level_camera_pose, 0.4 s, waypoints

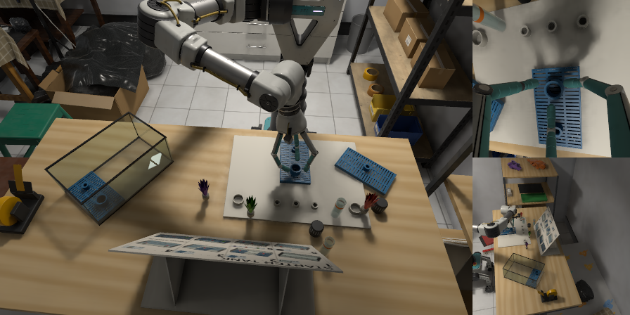R 173 741 549, 21 96 -18, -73 27 63, 48, tips 0 -31 199, 26 15 200, -26 15 200. Base. Camera 795, -1 79 62, 100 2 0
R543685387521596482427527563048t500500500i500500500m500500500 B500500500

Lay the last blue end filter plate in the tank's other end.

R543690387521596482427527563047
